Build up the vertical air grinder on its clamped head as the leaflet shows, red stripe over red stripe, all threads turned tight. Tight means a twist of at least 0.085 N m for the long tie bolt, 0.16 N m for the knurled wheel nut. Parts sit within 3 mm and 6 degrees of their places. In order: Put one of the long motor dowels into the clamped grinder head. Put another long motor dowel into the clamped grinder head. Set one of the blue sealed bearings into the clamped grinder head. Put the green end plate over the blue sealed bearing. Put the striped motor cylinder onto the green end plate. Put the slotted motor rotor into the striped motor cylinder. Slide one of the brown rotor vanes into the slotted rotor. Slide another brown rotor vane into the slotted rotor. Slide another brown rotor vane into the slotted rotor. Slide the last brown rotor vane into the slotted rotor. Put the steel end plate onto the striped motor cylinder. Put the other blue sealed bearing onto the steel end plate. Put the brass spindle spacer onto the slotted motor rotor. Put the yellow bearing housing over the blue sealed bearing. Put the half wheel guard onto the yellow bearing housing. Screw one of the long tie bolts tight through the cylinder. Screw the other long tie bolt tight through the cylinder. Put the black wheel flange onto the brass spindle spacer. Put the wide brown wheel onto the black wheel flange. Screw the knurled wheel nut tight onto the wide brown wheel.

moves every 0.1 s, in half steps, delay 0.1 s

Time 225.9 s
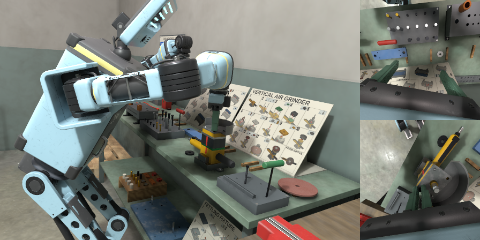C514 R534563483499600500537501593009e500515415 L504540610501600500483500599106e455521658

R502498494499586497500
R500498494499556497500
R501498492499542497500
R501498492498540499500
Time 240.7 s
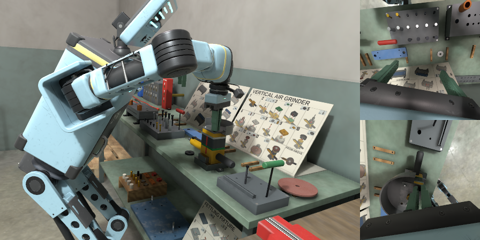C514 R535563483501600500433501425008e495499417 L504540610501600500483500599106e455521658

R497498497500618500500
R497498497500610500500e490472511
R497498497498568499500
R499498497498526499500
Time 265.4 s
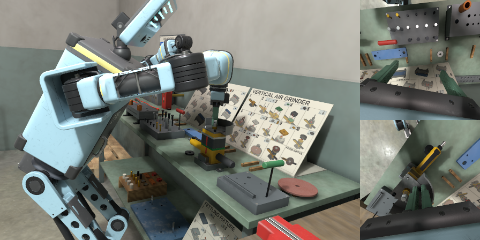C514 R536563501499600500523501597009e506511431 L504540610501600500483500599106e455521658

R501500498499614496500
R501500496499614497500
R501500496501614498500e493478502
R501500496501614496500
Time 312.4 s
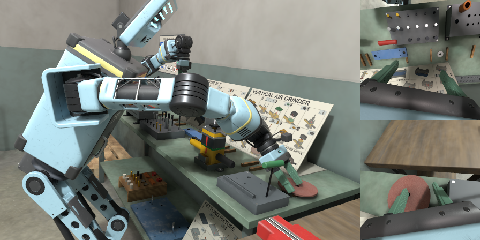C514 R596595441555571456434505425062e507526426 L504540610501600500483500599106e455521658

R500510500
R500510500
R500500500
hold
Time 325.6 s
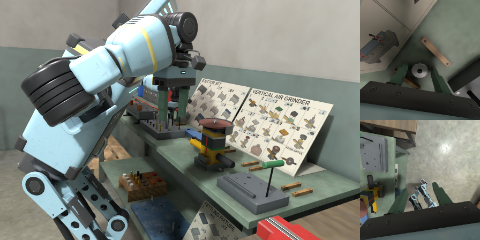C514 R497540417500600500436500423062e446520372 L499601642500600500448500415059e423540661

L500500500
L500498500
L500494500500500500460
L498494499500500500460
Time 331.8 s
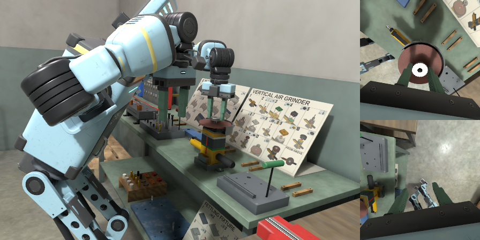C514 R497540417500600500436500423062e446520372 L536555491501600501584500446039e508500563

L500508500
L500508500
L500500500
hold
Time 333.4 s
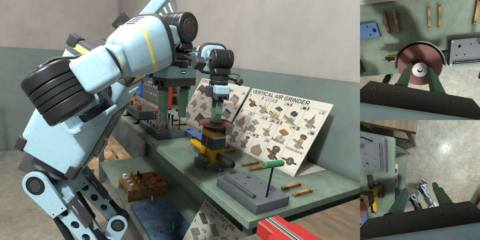C514 R497540417500600500436500423062e446520372 L536556491501600500511500401039e510506564

L499498502502538501500
L499498502502538501500
L499498502502542501500
L499498502502570501500
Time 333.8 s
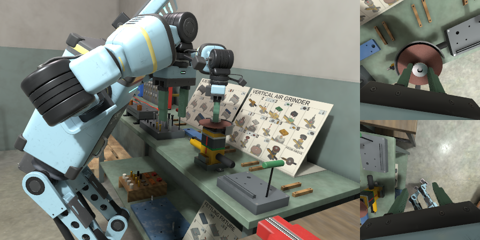C514 R497540417500600500436500423062e446520372 L536556491501600500481500402039e511507564

L499498502502600501500
L499498502502612501500
L501498503502614501500
L501498503503616499500
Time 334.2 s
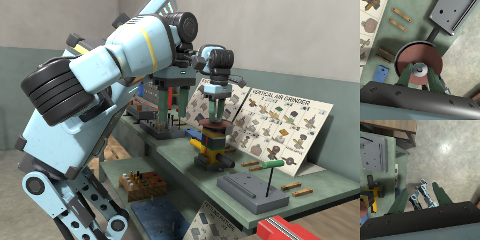C514 R497540417500600500436500423062e446520372 L536556491500600500425500434039e512510565

L501498503503616499500
L501498503503616499500e501504496
L501498503503616499500
L501498503502616501500
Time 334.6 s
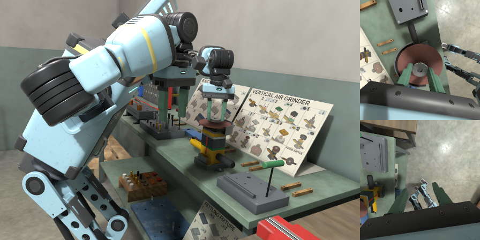C514 R497540417500600500436500423062e446520372 L536556491500600500401500515039e512513564

L502498501502616501500
L502496501502616501500
L501496503502614501500
L501496503503616499500
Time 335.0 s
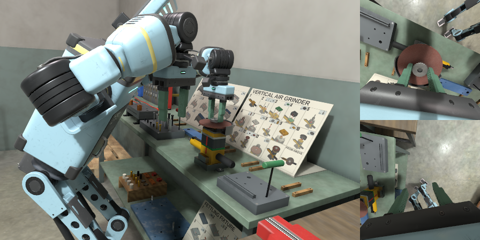C514 R497540417500600500436500423062e446520372 L536556491500600500447500585039e513515564

L501496503503616499500
L501496503502616501500
L502496501502610501500
L502496501503584499500
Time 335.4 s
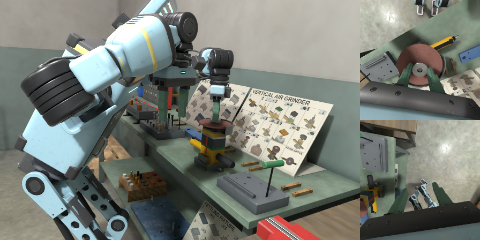C514 R497540417500600500436500423062e446520372 L536557491500600500531500595039e513517564

L502496501503554499500
L502496501503542499500
L502496501503538499500
L502496501501538498500
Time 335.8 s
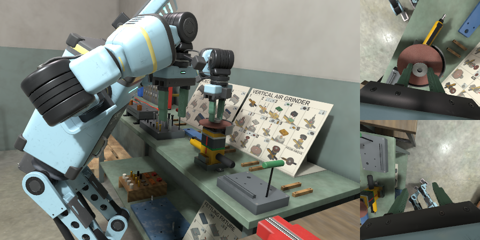C514 R497540417500600500436500423062e446520372 L536557491500600500572500569039e513518564

L502496501501536498500
L502496501501522498500
hold
hold
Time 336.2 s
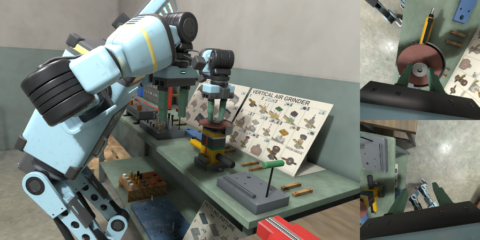C514 R497540417500600500436500423062e446520372 L536557491500600500586500550039e514519564

L500500500500500500500
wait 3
L500498500501452498510e494474504
L502498501501406498508
L502498501501386498500
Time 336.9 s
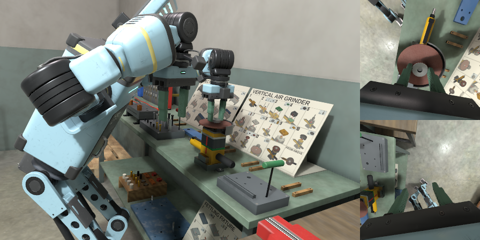C514 R497540417500600500436500423062e446520372 L536557491500600500579500561047e513517564

L500500500498384499500
L500500500498384499500
L499502502498382499500e497484503
L500502500498382499500
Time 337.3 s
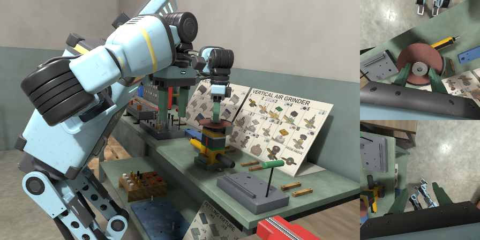C514 R497540417500600500436500423062e446520372 L536556491501600501506499600047e513514564

L500500500498382499500
L500500500498382499500
L500500500500382500500
L500500500500382500500
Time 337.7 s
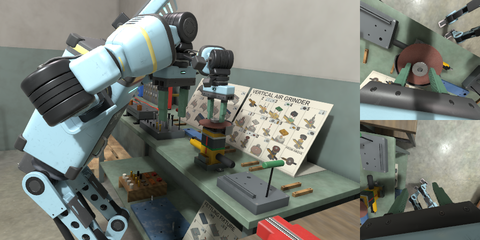C514 R497540417500600500436500423062e446520372 L536557491501600500426501568047e512511564

L500500500498382499500e496484501
L500500500498382499500
L500500500498382499500
L498502499498384499500
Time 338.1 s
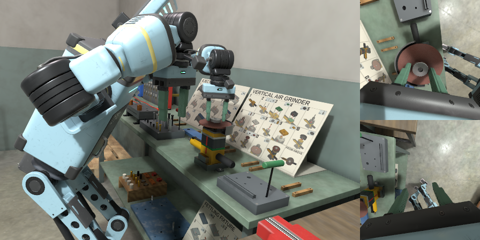C514 R497540417500600500436500423062e446520372 L536556491501600501401501486047e511508564

L500500500498384499500e491476501
L500500500500386500500e492482499
L500500500500390500500
L500502500500390500500
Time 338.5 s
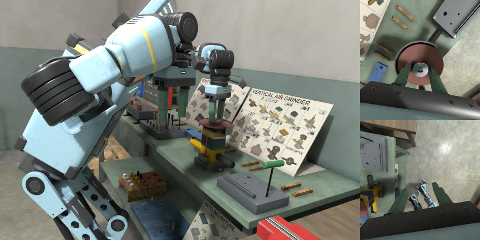C514 R497540417500600500436500423062e446520372 L536557491501600500446501416047e509504564

L500502500499386497500
L500500500499382497500
L500500500498382499500
L500500500500384500500
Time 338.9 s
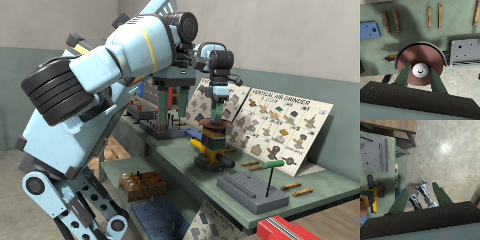C514 R497540417500600500436500423062e446520372 L536557491501600500528500404047e508501564

L500500500500382500500
L500502500498382499500
L499500502498384499500e483472494
L499500502500418500500
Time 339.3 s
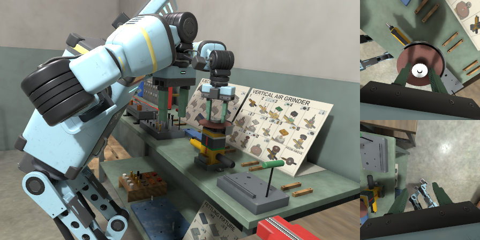C514 R497540417500600500436500423062e446520372 L536557491501600501592499460047e506497562

L500500500500464500500
hold
L500500500
L500500500500502500460
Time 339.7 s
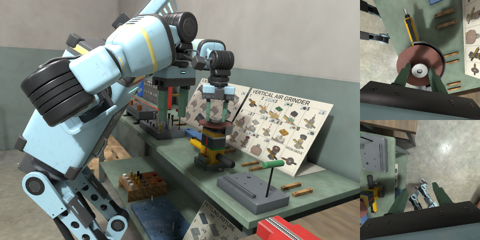C514 R497540417500600500436500423062e446520372 L536557491501600501600499497047e504494561

L498500499500536500460
L500500500500582500460
L500500500502608501490
L500500500502616501490e511518504
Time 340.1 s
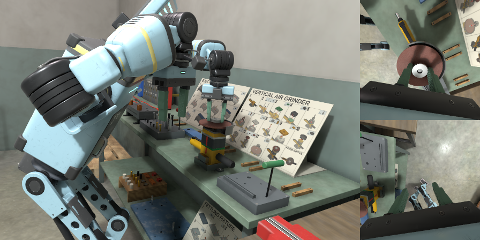C514 R497540417500600500436500423062e446520372 L536557491501600500595499468039e505496562

L500500500501618503490
L498500499501616503500
L497500501502616501500
L497500501502618501500
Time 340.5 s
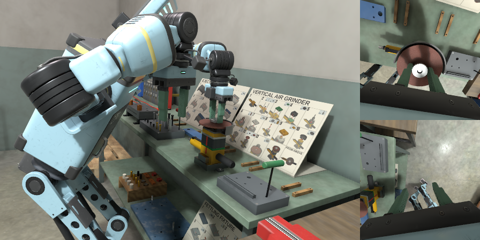C514 R497540417500600500436500423062e446520372 L536557491501600500537500407038e508500564

L499498502504618501500
L499498502504616501500
L499498502504592501500
L499498502502562501500
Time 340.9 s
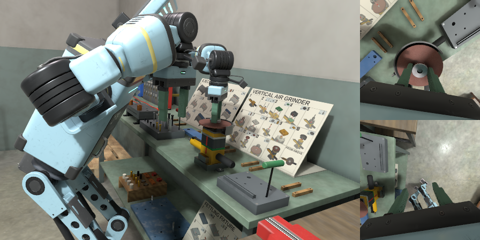C514 R497540417500600500436500423062e446520372 L536557491501600500453500412038e510505564

L499498502503544499500
L499498502503540499500
L501498503502538501500e498498499
L501498503502538501500
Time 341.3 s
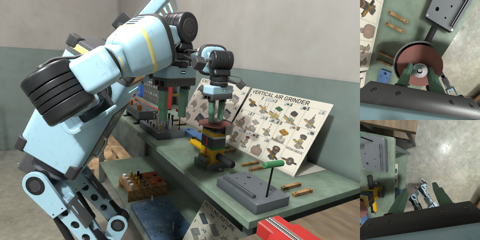C514 R497540417500600500436500423062e446520372 L536557491501600500422500437038e511507564

L501498503503560499500
L501498503503592499500
L501498503503588499500
L501498503501562498500
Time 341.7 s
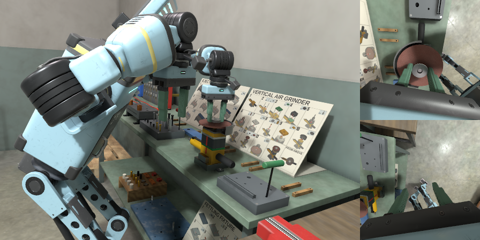C514 R497540417500600500436500423062e446520372 L536557491500600500402501479038e511509564

L501498503500544500500
L503498503500538500500
L503498503501538498500
L503498503501540498500
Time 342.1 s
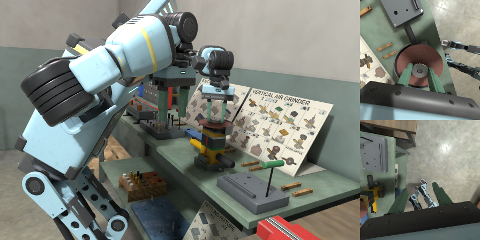C514 R497540417500600500436500423062e446520372 L536557491500600500402500519038e512510564

L503498503503560499500
L503498503503590499500
L503498503503588499500
L503498503500562500500
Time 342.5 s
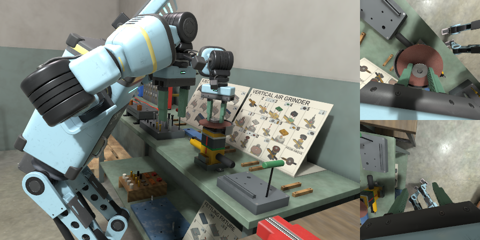C514 R497540417500600500436500423062e446520372 L536557491500600500421500562038e512512564

L503498503500544500500
L503498503501538498500
L503498503501538498500
L504496501502538501500
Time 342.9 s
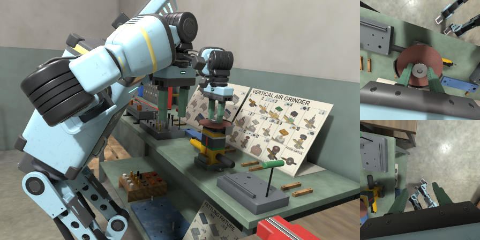C514 R497540417500600500436500423062e446520372 L536557491501600500451500587038e513514565

L504496501503560499500e498498499
L503496503501592498500
L503496503501588498500
L504496501502562501500
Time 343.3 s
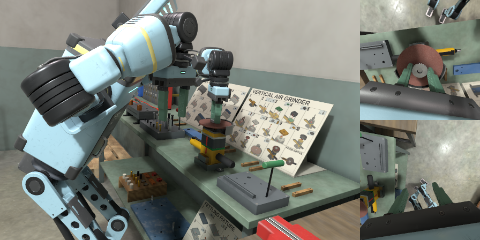C514 R497540417500600500436500423062e446520372 L536558491501600500497500600038e513514565

L504496501502544501500
L504496501501538498500
L504496501501538498500
L504496501501538498500
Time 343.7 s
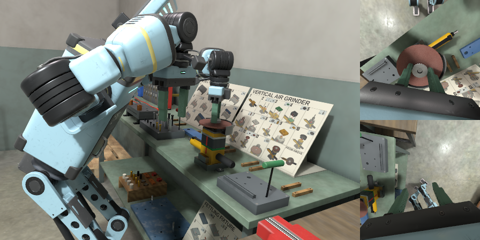C514 R497540417500600500436500423062e446520372 L536558491500600500535500594038e513516564

L504496501501560498500
L502496501503590499500
L502496501503576499500
L502496501501536498500
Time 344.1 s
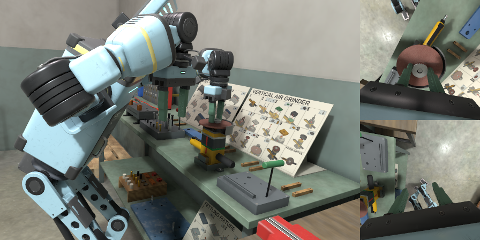C514 R497540417500600500436500423062e446520372 L536558491500600500574500567038e513517564

hold
hold
L502496501501450498510
L502496501501402498509e497486497
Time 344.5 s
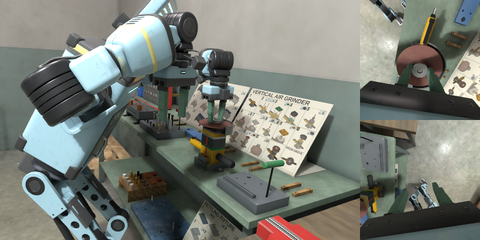C514 R497540417500600500436500423062e446520372 L536558491500600500584500555038e513517564

L501498498499384497500
L499500497498384499500
L500500500498384499500
L500502500498384499500e496482499
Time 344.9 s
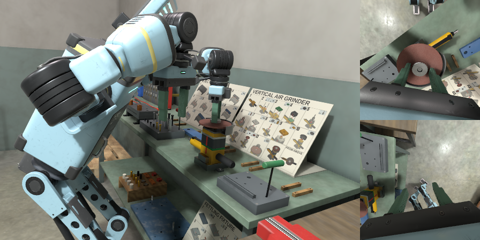C514 R497540417500600500436500423062e446520372 L536557491501600500520499598047e513515564

L500500500498384499500
L499498502498382499500
L500498500498382499500
L500500500497384501500
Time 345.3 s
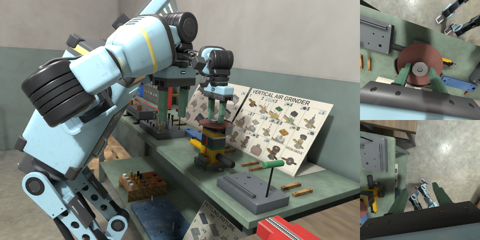C514 R497540417500600500436500423062e446520372 L536557491501600500438500578047e512512564

L500500500497384501500
L500500500500384500500
L500500500500384500500
L500500500498384499500
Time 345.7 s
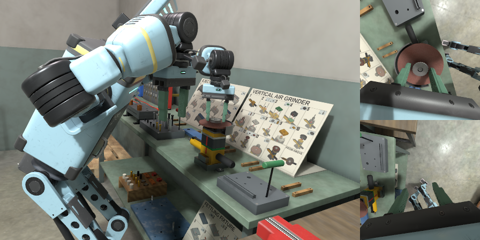C514 R497540417500600500436500423062e446520372 L536557491500600501400500503047e511510564

L500500500498382499500e493478502
L500500500500382500500
L500500500500384500500
L498502499498384499500
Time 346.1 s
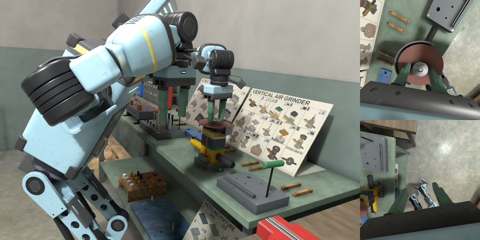C514 R497540418500600500436500423062e446520372 L536557491501600500433501425047e510505564

L498498499499384497500
L500500500500384500500
L500500500500384500500
L500500500498384499500e486472497
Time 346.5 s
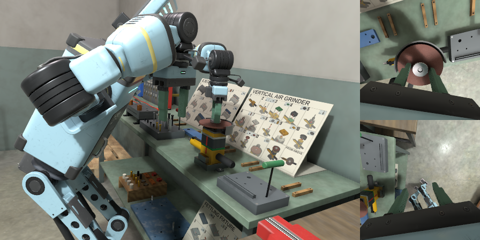C514 R497540417500600500436500423062e446520372 L536557491501600500514500401047e508502564

L500500500498384499500
L500498500500382500500
L500500500500382500500
L500500500498392499500
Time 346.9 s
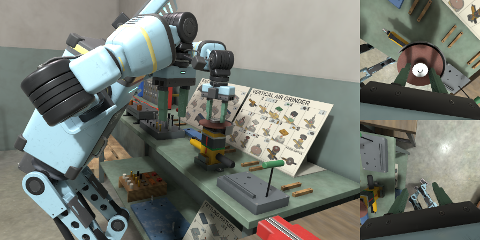C514 R497540417500600500436500423062e446520372 L536557491501600500585500447047e506497562

L500500500500434500500
L500498500500476500500
hold
hold
